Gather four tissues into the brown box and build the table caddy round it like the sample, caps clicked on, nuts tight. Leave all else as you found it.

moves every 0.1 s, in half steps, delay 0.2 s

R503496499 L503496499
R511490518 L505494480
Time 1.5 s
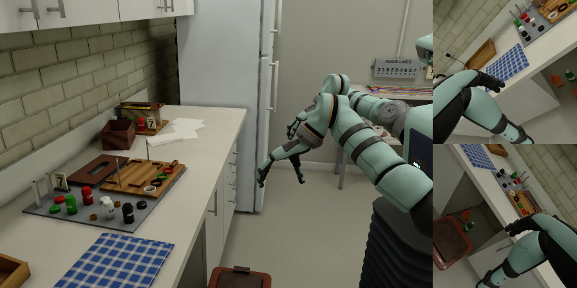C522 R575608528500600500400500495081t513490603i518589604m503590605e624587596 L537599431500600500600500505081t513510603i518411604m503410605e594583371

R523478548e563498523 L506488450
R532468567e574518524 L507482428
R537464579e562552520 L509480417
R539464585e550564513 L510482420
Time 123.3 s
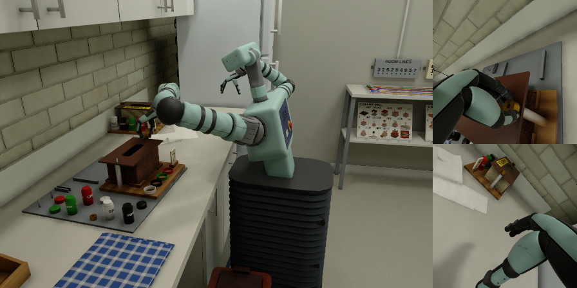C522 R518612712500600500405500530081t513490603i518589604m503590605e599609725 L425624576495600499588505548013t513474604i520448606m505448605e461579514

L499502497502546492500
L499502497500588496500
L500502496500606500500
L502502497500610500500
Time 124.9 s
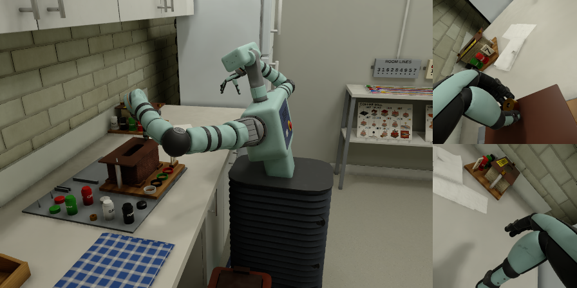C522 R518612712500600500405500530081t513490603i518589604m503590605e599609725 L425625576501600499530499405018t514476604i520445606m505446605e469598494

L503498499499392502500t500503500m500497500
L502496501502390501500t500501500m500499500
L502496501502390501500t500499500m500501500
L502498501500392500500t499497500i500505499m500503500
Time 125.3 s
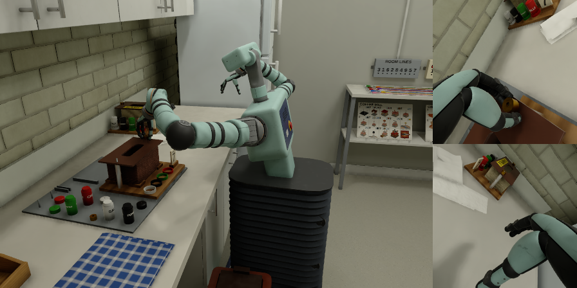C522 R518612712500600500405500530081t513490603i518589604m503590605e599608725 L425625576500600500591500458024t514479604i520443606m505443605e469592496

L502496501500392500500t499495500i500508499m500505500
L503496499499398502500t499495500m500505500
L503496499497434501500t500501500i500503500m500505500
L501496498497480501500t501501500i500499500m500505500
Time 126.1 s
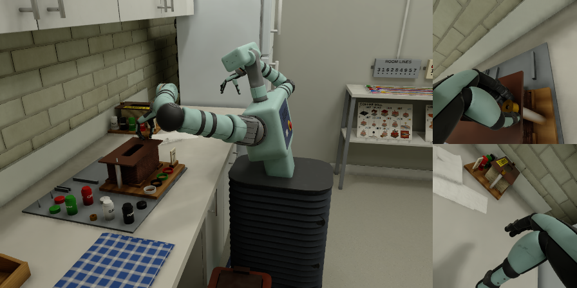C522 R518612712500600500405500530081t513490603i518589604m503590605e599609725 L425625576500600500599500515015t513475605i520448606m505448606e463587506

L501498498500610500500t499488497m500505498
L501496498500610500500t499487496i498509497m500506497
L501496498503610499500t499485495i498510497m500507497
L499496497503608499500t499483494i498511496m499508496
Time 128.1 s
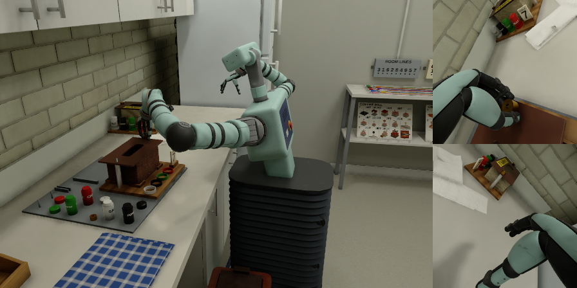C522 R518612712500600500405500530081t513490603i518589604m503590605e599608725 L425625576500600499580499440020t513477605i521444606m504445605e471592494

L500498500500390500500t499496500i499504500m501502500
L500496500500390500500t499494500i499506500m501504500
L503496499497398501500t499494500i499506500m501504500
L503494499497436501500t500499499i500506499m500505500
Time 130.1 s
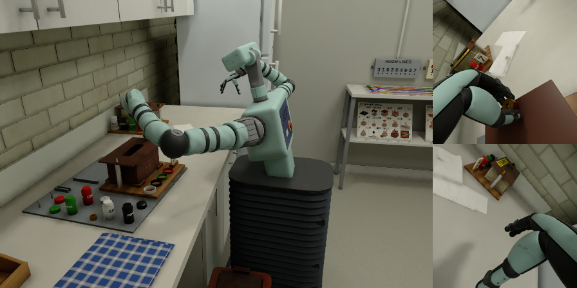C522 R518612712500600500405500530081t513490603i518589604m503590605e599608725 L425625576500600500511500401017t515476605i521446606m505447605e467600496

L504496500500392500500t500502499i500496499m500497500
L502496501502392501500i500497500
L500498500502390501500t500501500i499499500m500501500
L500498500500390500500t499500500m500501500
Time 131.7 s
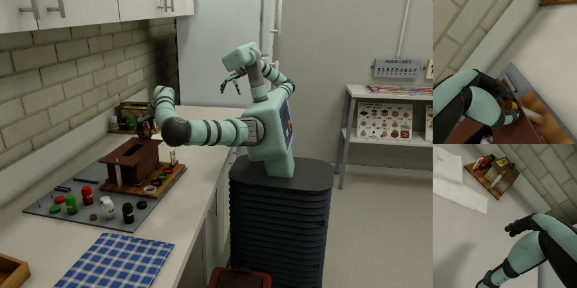C522 R518612712500600500405500530081t513490603i518589604m503590605e599608725 L426625577501600499589499455013t514473604i520449605m505447605e469593496

L498496496503610499500t499482494m500508497
L498496496503610499500
L497496498503602499500
L496496500503562499500e471518530
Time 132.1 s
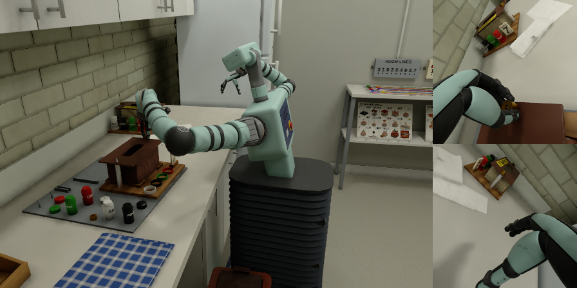C522 R518612712500600500405500530081t513490603i518589604m503590605e599608725 L426625576500600499526499404013t514473604i520449605m505447605e468600495

L497496501502522501500
Lt497482493
hold
hold
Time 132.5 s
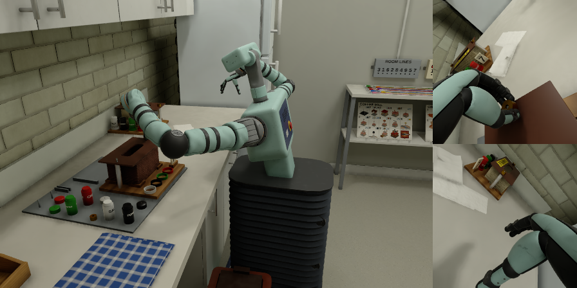C522 R518612712500600500405500530081t513490603i518589604m503590605e599609725 L425625576499600500499500400013t515473604i520449605m505447605e465602498

hold
hold
Lt496482493i499508497
hold
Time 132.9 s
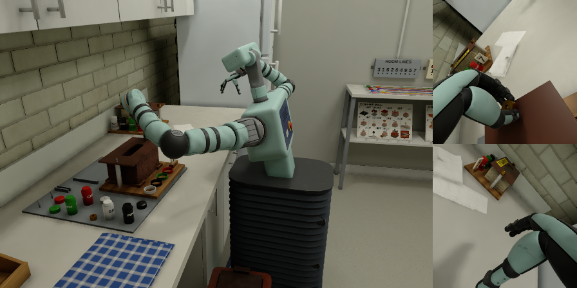C522 R518612712500600500405500530081t513490603i518589604m503590605e599609725 L425625576499600500499500400013t514473604i520449605m505447605e465602498

L498496499501502498500t497489497i499505499m500505498
L497496501501504498500t500498500i500501500m500501500
L497496501498488499500t501501500i500499500m500499500
L498498499498442499500t500501500i500498500
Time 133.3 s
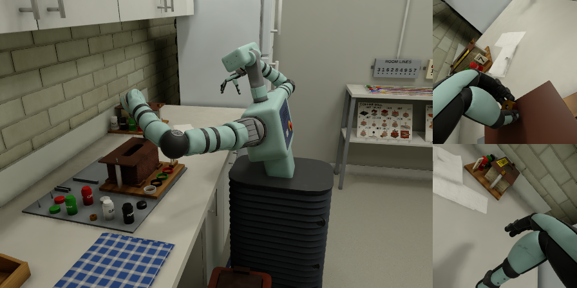C522 R518612712500600500405500530081t513490603i518589604m503590605e599609725 L425625576500600500497500400015t514475605i520449605m505447605e465602498

L500498500500406500500t500501500i499498500m500498500
L503496499502394501500t500502500i499498500m500497500
L504496498502392501500t500502500i499497500
L503496499502392501500t500502499
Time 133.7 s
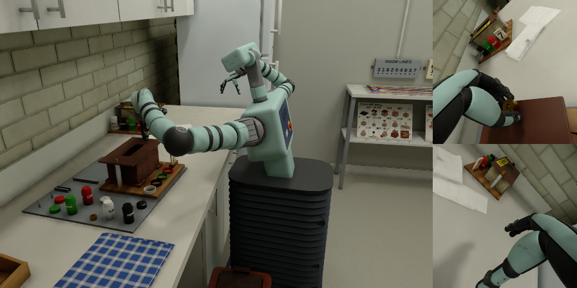C522 R518612712500600500405500530081t513490603i518589604m503590605e599609725 L425625577500600499554499416020t514477605i520446605m505445605e470596493

L502496501500390500500t500500499i500500499m500501500
L501498503500390500500t499499500i501501500m500501500
L500496500500390500500t498495500i501504500m500504500
L501496498499390502500m500505500
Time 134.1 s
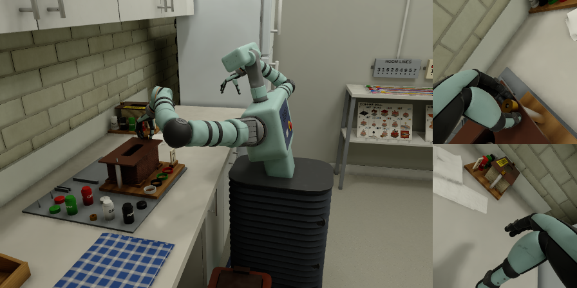C522 R518612712500600500405500530081t513490603i518589604m503590605e599609725 L425625577501600500599499484021t514478604i520445605m505444605e466591500

L503496499499408502500t499495500i500505500m500505500
L503496499499448502500t500501500i500505500m500500499
L501496498498498499500t502495498i499502499m500504498
L504498498499554497500t503487496i498505498m500507497
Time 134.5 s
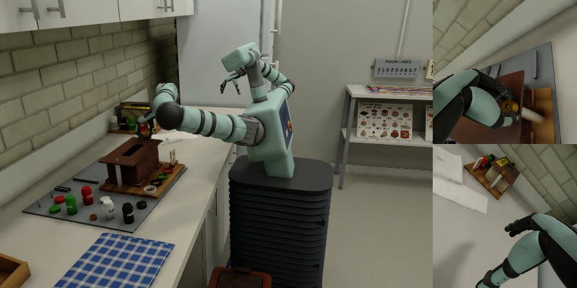C522 R518612712500600500405500530081t513490603i518589604m503590605e599609725 L425625577499600501589500546016t511476605i521448606m505446606e461581513

L504498498500594500500t502485496i498505498m500509497
L502496497500606500500t501487496i499506498
L502496497500608500500t500486495i499507497m499509496
L501498498500610500500t499484494i499508497m499510496
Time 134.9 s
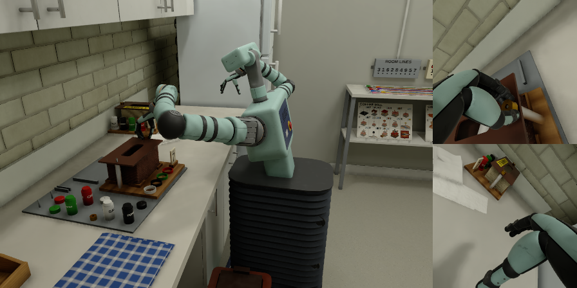C522 R518612712500600500405500530081t513490603i518589604m503590605e599609725 L425625577500600500599500489014t514474604i520448605m506446605e465591501

L501496498500610500500t499483494
L499496497503610499500
L499496497503610499500
L498496499501608498500
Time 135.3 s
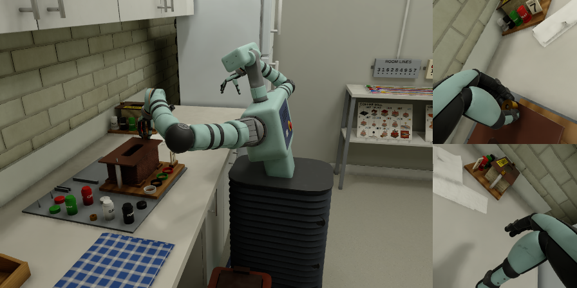C522 R518612712500600500405500530081t513490603i518589604m503590605e599609725 L425625577500600499558499418013t515474604i520449605m505447605e470597493

L498496499501592498500t498490497i499505499m500506498
L500496500503554499500t499498500i500501500m500501500
L500496500501502498500t499501500i500499500m500499500
L500496500499444497500t499501500m500498500
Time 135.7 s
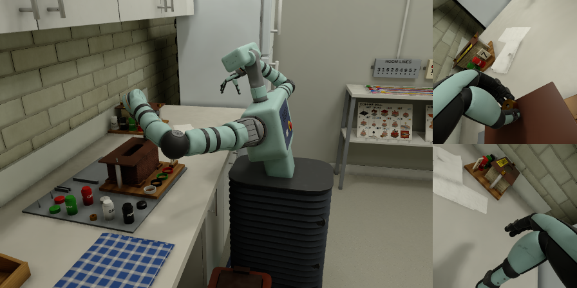C522 R518612712500600500405500530081t513490603i518589604m503590605e599609725 L425625576499600500498500400014t516474604i520448605m505447606e465603498

L503498499500406500500t499501499i500498499m500498499
L503498499500394500500t499502500i500498500m500497500
L503496499500392500500i500498500
L502496501502392501500t500501500
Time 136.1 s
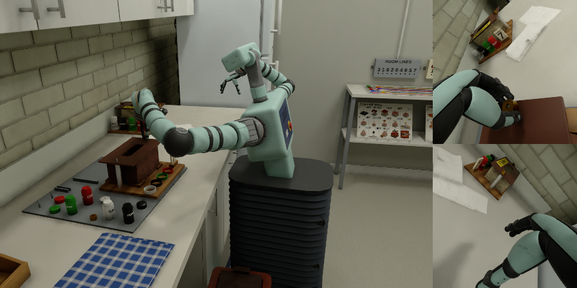C522 R518612712500600500405500530081t513490603i518589604m503590605e599609725 L425625576500600499554499416019t514477604i520446605m505445605e470597494

L502496501502392501500t499499500i499500500m500501500
L500496500502390501500t499499500m500501500
L500496500500390500500t498495500i500504500m501505500
L503496499500390500500t499495500m501505500
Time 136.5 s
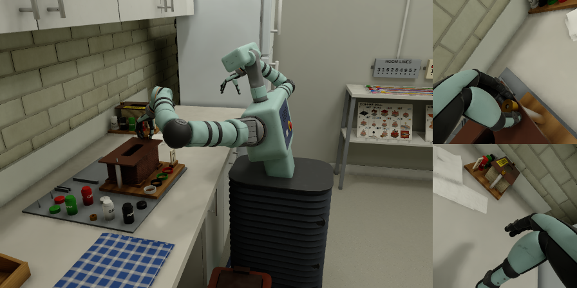C522 R518612712500600500405500530081t513490603i518589604m503590605e599609725 L425625577500600500599500484020t514477604i520445605m505444605e466591500

L503496499497408501500i500504500m500505500
L503496499497448501500t501498499i500501500m500503499
L503496499497498501500t502490497i499503499m499506497
L504498498498554499500t503483494i499506497m499510495
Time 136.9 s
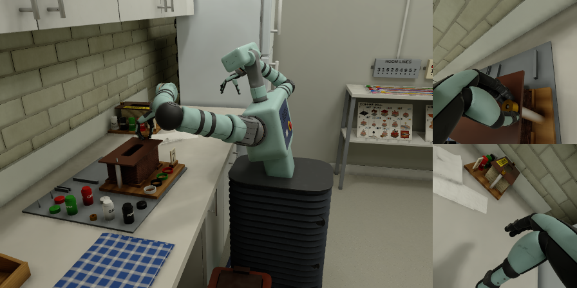C522 R518612712500600500405500530081t513490603i518589604m503590605e599609725 L425625577500600500589500546016t512475605i520447605m506446607e460581513

L502498497501592498500t503481493i498508497m499511495
L502498497501606498500m500512495
L502496497500610500500t500483494i499508498m500511496
L501496498500610500500t499483494
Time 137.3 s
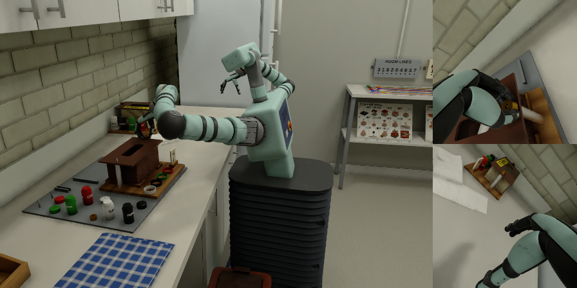C522 R518612712500600500405500530081t513490603i518589604m503590605e599609725 L425625577500600500599500489013t515473604i519448605m505447605e465591502

L501496498501610498500t498483494
L499496497503610499500
L499496497503608499500
L500496500501608498500
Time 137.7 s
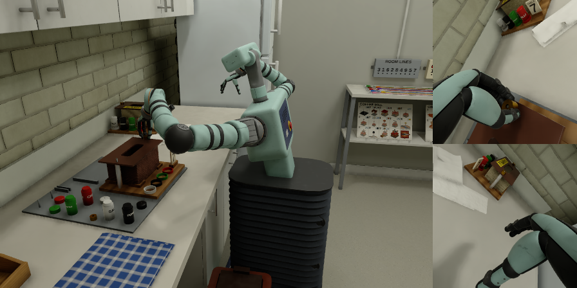C522 R518612712500600500405500530081t513490603i518589604m503590605e599609725 L425625577500600499558499418013t515473604i520448605m505447606e470597493

L500496500503592499500
L500496500503550499500t497483493m500509495
hold
hold
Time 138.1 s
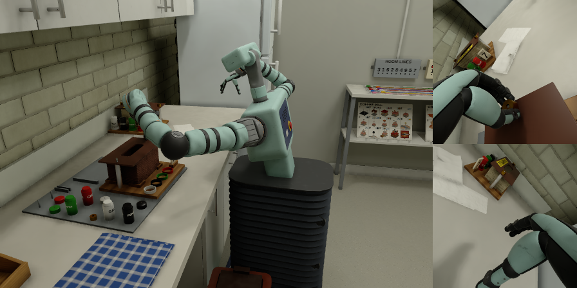C522 R518612712500600500405500530081t513490603i518589604m503590605e599609725 L425625576500600501499501400013t516473604i520449605m505448606e465603498

Lt496483494m500509496
L500496500500502500500t497489497i499504499m500506498
L500496500498504499500t500498500i500501500m500501500
L500496500498486499500t500501500i500499500m500499500
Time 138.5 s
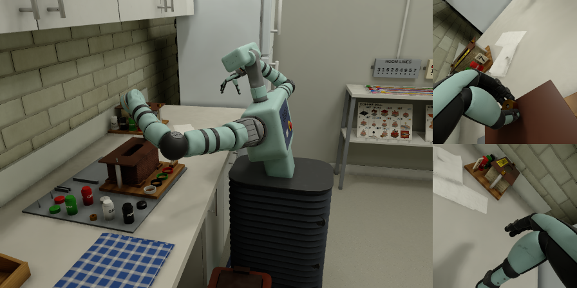C522 R518612712500600500405500530081t513490603i518589604m503590605e599609725 L425625576499600500498500400013t515474604i520449605m505447605e464603498

L500498500500442500500t500501500i500499500m500499500
L503498499501406498500t500501500i500498500m500498500
L504496498501394498500t500501500i500497500m500497500
L503496499500392500500t500502499
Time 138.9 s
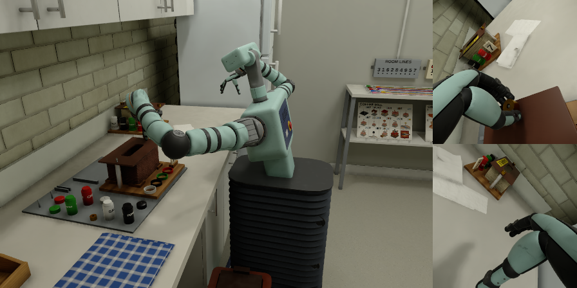C522 R518612712500600500405500530081t513490603i518589604m503590605e599609725 L425625577500600499536500407018t515477605i521446605m505446606e469599494

L502498501500392500500i500497499m500498499
L502498501502390501500t499500500i499500500m500500499
L500496500502390501500t498499500
L500496500500390500500t498497500i500504500m500504500
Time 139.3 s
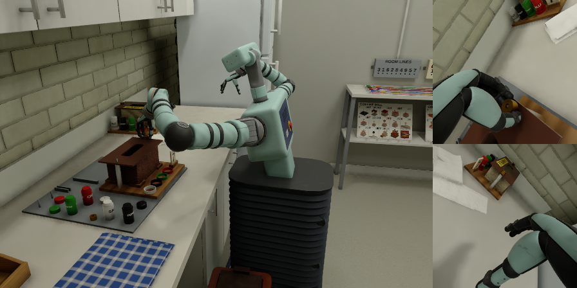C522 R518612712500600500405500530081t513490603i518589604m503590605e599609725 L425625577501600500593499464022t515478604i520444605m505443605e468593497

L502496501497392501500t498496500i500505500
L503494499497408501500i500505500m500504500
L503494499499446502500t500501500i500501500m500501500
L504496498499498502500t502495499i499502499m500503499
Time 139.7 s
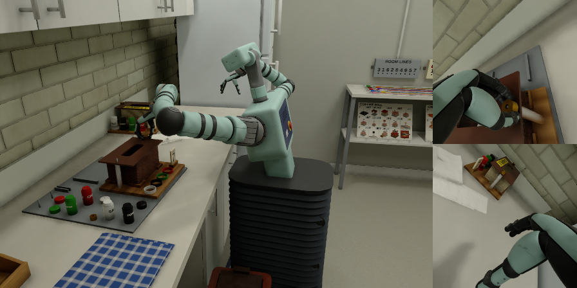C522 R518612712500600500405500530081t513490603i518589604m503590605e599609725 L425625577500600501592500540017t512476604i520447606m505446605e460583512

L502498497498556499500t503487496i499505498m500506497
L503498495499594497500t502482494i498509497m500509496
L503498495501606498500
L501498498502608501500t499484495i499509497m499510497
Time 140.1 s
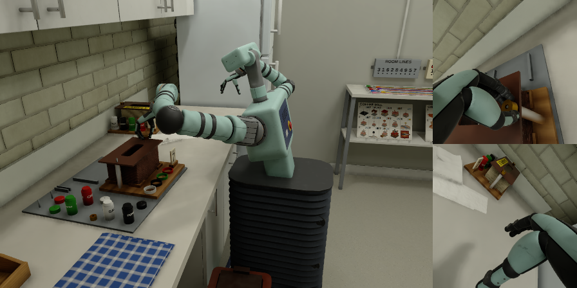C522 R518612712500600500405500530081t513490603i518589604m503590605e599609725 L425625577501600500600499509014t514473604i520448605m505446605e463589505

L501496498502610501500
L501496498500610500500
L499498497500608500500
L498498499503608499500
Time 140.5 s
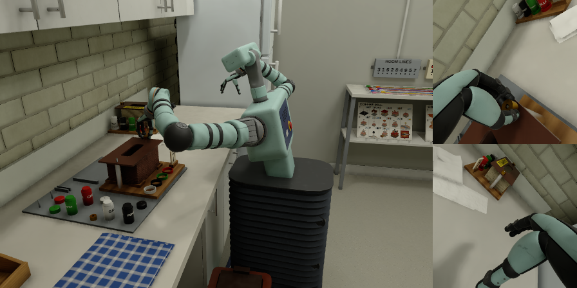C522 R518612712500600500405500530081t513490603i518589604m503590605e599609725 L425625577500600499573499432013t514473604i521449605m504447605e470596494

L498496499503610499500
L500496500501594498500t499490497i499505499m501505498
L500496500501554498500t499498500i500501500m500501500
L500496500501502498500t499501500i500499500m500499500
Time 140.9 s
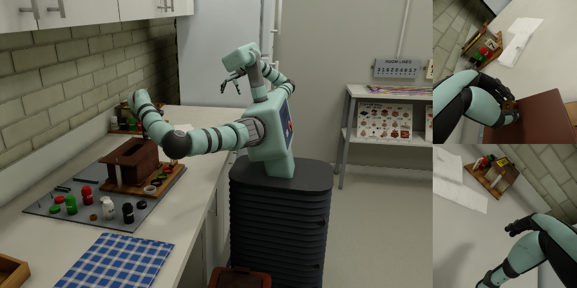C522 R518612712500600500405500530081t513490603i518589604m503590605e599609725 L425625576499600500505500400013t515474604i521449605m504448605e465603498

L503498499500444500500t499501500i500499500m499498500
L503498499500406500500t499501500i500498500m500497500
L503498499501394498500t500501500i500498500m500497500
L503496499500392500500t500502499i500497499m500497500
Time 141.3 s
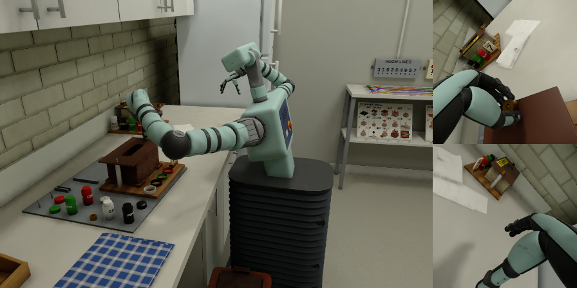C522 R518612712500600500405500530081t513490603i518589604m503590605e599609725 L425625576500600499536499407018t514477605i521446605m504446606e469600494

L500496500500390500500
L500496500502390501500t499500500i499500500m501500500
L502496501502390501500i499500501
L502496501500390500500t499497501i499502501m501505500
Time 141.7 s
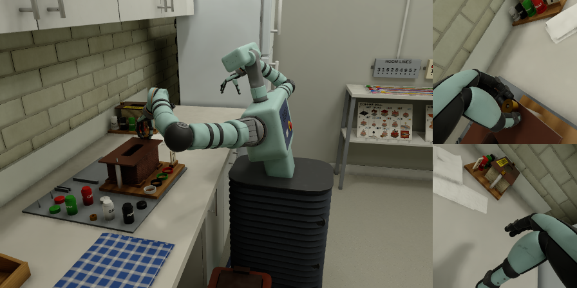C522 R518612712500600500405500530081t513490603i518589604m503590605e599609725 L425625577501600500593499464022t514478604i521444605m504443606e468593497

L502496501499392502500t499495500i500505500m500505500
L501496498499408502500i500506500m500506500
L501496498497448501500t500499500i500506500m500500499
L503496499498498499500t502493498i499502499m500504498
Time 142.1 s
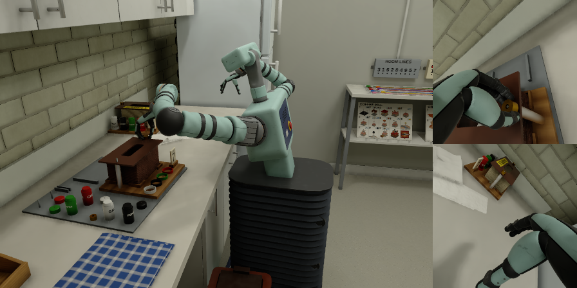C522 R518612712500600500405500530081t513490603i518589604m503590605e599609725 L425625577500600501592500540017t512476605i521447606m505446606e461583512

L504498498498554499500t503486496i499505498m500507497
L503498495500594500500t502484495i498506497m500509496
L503498495500608500500t501486496
L502498497500610500500t500485495i498507497m499509496
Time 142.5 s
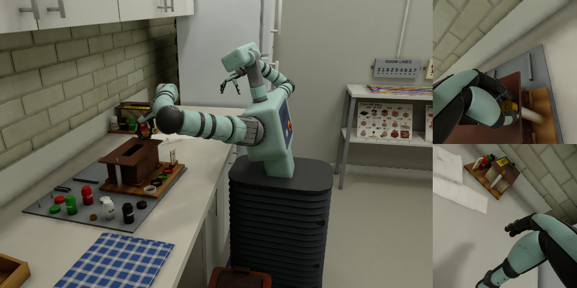C522 R518612712500600500405500530081t513490603i518589604m503590605e599609725 L425625577500600500600500509014t514474604i520448605m505447605e463589505

L502496497500608500500t500483494i499509497m499510496
L499496497501608498500t500482493
L499496497503610499500t499483494
L499496497503610499500
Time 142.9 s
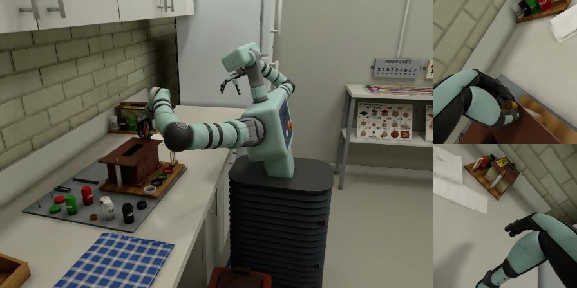C522 R518612712500600500405500530081t513490603i518589604m503590605e599609725 L425625577501600499574499433013t514473604i520449605m505447605e469596494

L497496498503608499500
L498496499503592499500
L498496499502550501500
hold
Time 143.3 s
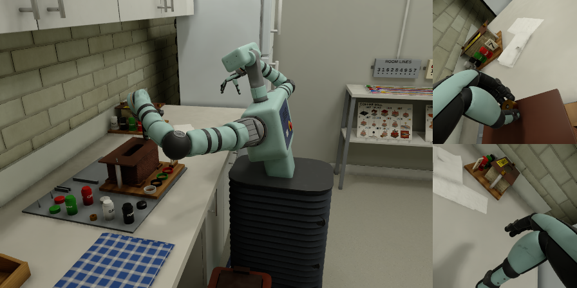C522 R518612712500600500405500530081t513490603i518589604m503590605e599609725 L425625576500600500505500400013t515473604i521449605m505447605e465603498

L500496500t497482493
hold
L500496500501502498500t498489497i499505499m500505498
L500496500499504497500t500498500i500501500m500501500
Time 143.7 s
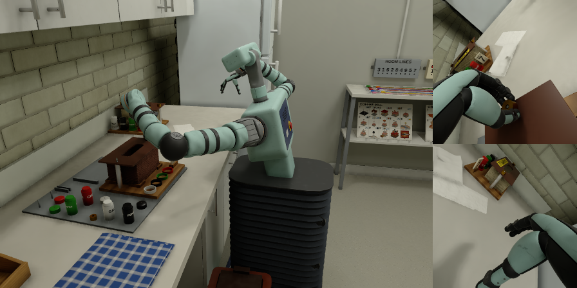C522 R518612712500600500405500530081t513490603i518589604m503590605e599609725 L425625576499600500499500400013t515473604i521449605m505448605e464604498

L500496500498488499500t500501500i500499500m500499500
L500496500500442500500t500501500i500499500m500499500
L501498498500406500500t500501500i500498500m500498500
L504498498500394500500t500502500i500497500m500497500
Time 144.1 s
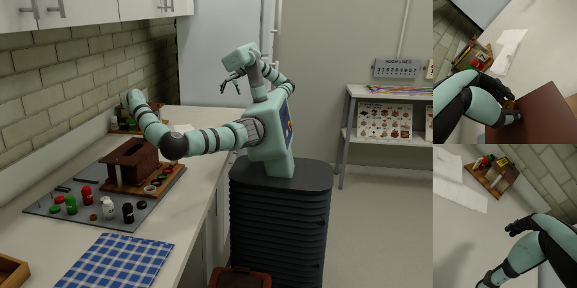C522 R517612712500600500405500530081t513490603i518589604m503590605e599609725 L425625577500600499517499402017t515476605i521447605m505446605e466602496

L504496500502392501500t500503499i500496499m500496499
L502496501502392501500
L500496500502392501500t499500500i499500500m500500499
L500496500502390501500m500501500
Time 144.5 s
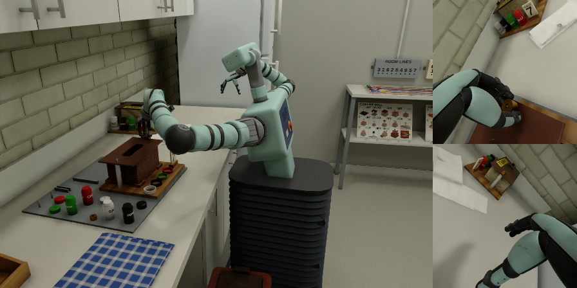C522 R518612712500600500405500530081t513490603i518589604m503590605e599609725 L425625577500600499583499445023t515478604i521443605m505443605e469595495

L500496500500390500500t498496501i499503501m501503501
L502496501500390500500t498495500i500504500m501503501
L503496499499408502500t499495500i500505500m500504500
L501496498497448501500t499494500i500506500m500505500
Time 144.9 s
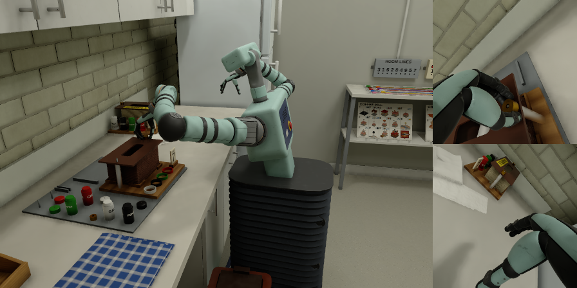C522 R518612712500600500405500530081t513490603i518589604m503590605e599609725 L425625577500600501597499525018t513476605i520446606m506445605e461586508

L501496498498498499500t500497499i499501499m500502499
L504498498498554499500t502490497i499503499m500505498
L505498496500594500500t503483494i498507497m499509496
L503498495500608500500t502481493i498509497m499510496
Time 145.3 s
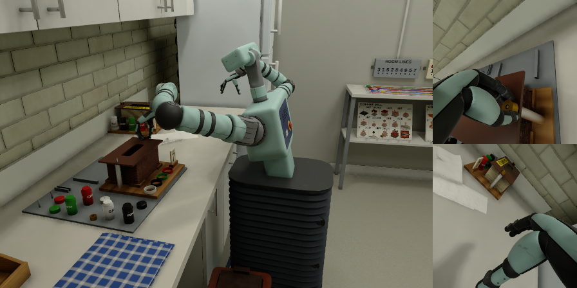C522 R518612712500600500405500530081t513490603i518589604m503590605e599609725 L425625577500600500596500529015t513474605i520447605m506445606e461586510

L500496496500608500500i498511496m499511495
L499496497501608498500m500510496
L501496498503610499500t499482493
L499496497503610499500i499510497
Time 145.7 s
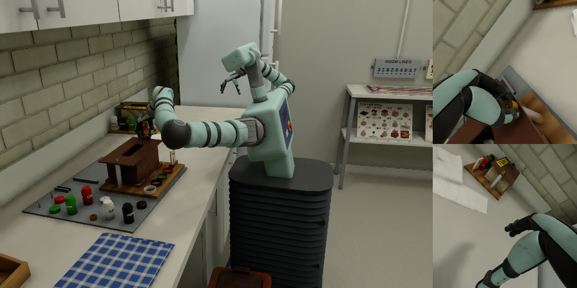C522 R518612712500600500405500530081t513490603i518589604m503590605e599609725 L425625577501600499586499449013t515473604i519448605m505447605e468595496

L499496497502608501500
L500496500502608501500
L500496500501592498500t499489496i499506498m500505498
L500496500501554498500t500498500i500501500m500501500
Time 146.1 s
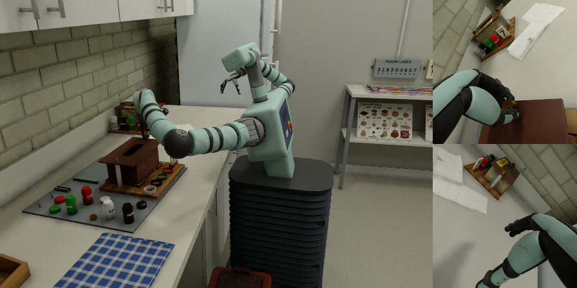C522 R518612712500600500405500530081t513490603i518589604m503590605e599609725 L425625576499600499521500402013t515473604i520448605m505447605e467602496

L500496500500504500500t500501500i500499500m500499500
L503496499500444500500i500498500m500498500
L503496499500404500500t499501500i499497500m500497500
L503496499500394500500t500501500i499497500m500497500
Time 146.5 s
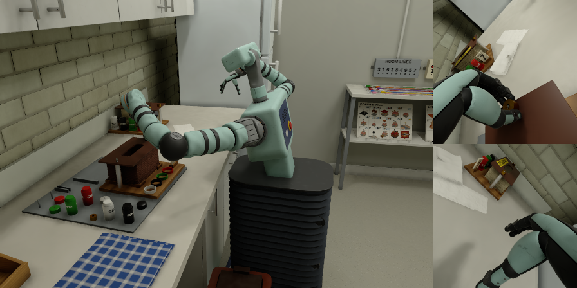C522 R518612712500600500405500530081t513490603i518589604m503590605e599609725 L425625577500600500517500401017t515476605i521447605m505445605e466602496

L503498499500394500500t500503500i499497500m500497500
L502498501502392501500m500499500
L502496501502390501500t499501500i501500500m500501500
L500496500500390500500
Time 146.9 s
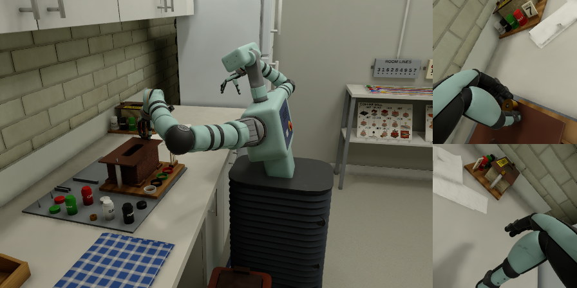C522 R518612712500600500405500530081t513490603i518589604m503590605e599609725 L425625577500600499583500445023t514478605i519443605m505442605e469595495

L500496500500390500500t498494500i500505500m500505500
L503496499500390500500t499493500i500506500m500505500
L503496499499408502500i500506500m500506500
L501496498497448501500t500497499i500502499m500502499
